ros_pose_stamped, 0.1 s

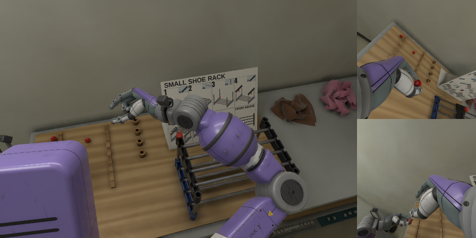R 508 -116 433, -1 90 -43, 100 0 0, 22, tips 14 22 124, 15 73 126, 6 43 74, -10 40 66. L 527 59 246, 1 -94 -35, -70 -26 67, 9, tips 15 -30 124, 16 -64 125, 7 -45 63, -10 -43 56. Base. Camera 18 -150 982, 60 -19 -77, -26 -97 3
right_pose: {position: {x: 0.5082, y: -0.1165, z: 0.4328}, orientation: {x: -0.596, y: -0.598, z: -0.377, w: 0.380}}
right_gripper: {position: 0.0215}
right_thumb: {thumb_x: 0.0145, thumb_y: 0.0216, thumb_z: 0.1240}
right_index: {index_x: 0.0150, index_y: 0.0731, index_z: 0.1258}
right_middle: {middle_x: 0.0062, middle_y: 0.0431, middle_z: 0.0739}
right_ring: {ring_x: -0.0100, ring_y: 0.0402, ring_z: 0.0661}
left_pose: {position: {x: 0.5267, y: 0.0587, z: 0.2463}, orientation: {x: 0.762, y: -0.308, z: 0.217, w: 0.527}}
left_gripper: {position: 0.0088}
left_thumb: {thumb_x: 0.0152, thumb_y: -0.0304, thumb_z: 0.1238}
left_index: {index_x: 0.0159, index_y: -0.0638, index_z: 0.1251}
left_middle: {middle_x: 0.0065, middle_y: -0.0446, middle_z: 0.0632}
left_ring: {ring_x: -0.0100, ring_y: -0.0435, ring_z: 0.0555}
base: {forward: 0.0000, left: 0.0000, turn_left: 0.000}

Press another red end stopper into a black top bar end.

right_pose: {position: {x: 0.5082, y: -0.1167, z: 0.4326}, orientation: {x: -0.596, y: -0.598, z: -0.377, w: 0.380}}
right_gripper: {position: 0.0213}
right_thumb: {thumb_x: 0.0146, thumb_y: 0.0215, thumb_z: 0.1240}
right_index: {index_x: 0.0149, index_y: 0.0728, index_z: 0.1257}
right_middle: {middle_x: 0.0061, middle_y: 0.0432, middle_z: 0.0742}
right_ring: {ring_x: -0.0100, ring_y: 0.0406, ring_z: 0.0661}
left_pose: {position: {x: 0.5204, y: 0.0287, z: 0.2851}, orientation: {x: 0.730, y: -0.219, z: 0.187, w: 0.620}}
left_gripper: {position: 0.0000}
left_thumb: {thumb_x: 0.0159, thumb_y: -0.0405, thumb_z: 0.1212}
left_index: {index_x: 0.0172, index_y: -0.0538, index_z: 0.1221}
left_ring: {ring_x: -0.0100, ring_y: -0.0435, ring_z: 0.0556}
base: {forward: 0.0000, left: -0.0001, turn_left: 0.000}
